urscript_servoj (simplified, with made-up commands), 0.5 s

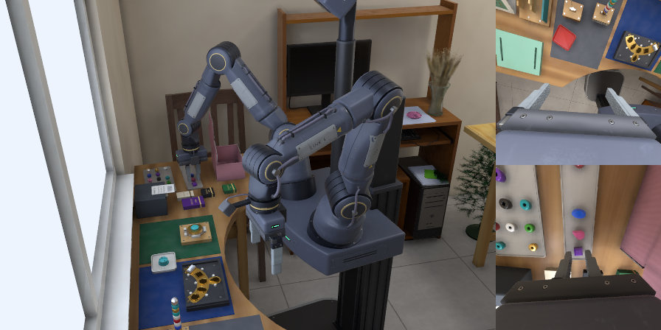R joints 16 29 -34 109 3 31 42, 333 -466 39, 0 0 -100, -100 -3 0, 25. L joints -13 3 -28 97 -19 76 -11, 376 372 287, 0 0 -100, 0 -100 0, 110. Torso joints 517. Base. Camera 705 1190 972, -30 -83 -47, -93 36 -3
right: servoj([0.2844, 0.5128, -0.5861, 1.9022, 0.0520, 0.5456, 0.7307])
right: rq_move(196)
left: servoj([-0.2242, 0.0527, -0.4877, 1.6901, -0.3244, 1.3243, -0.1947])
left: rq_move(0)
set_torso([0.517])
set_base([0.000, 0.000, 0.0000])

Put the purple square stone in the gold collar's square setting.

right: servoj([0.3129, 0.5495, -0.5643, 1.9007, 0.0712, 0.5085, 0.7158])
set_base([0.000, 0.000, 0.0001])
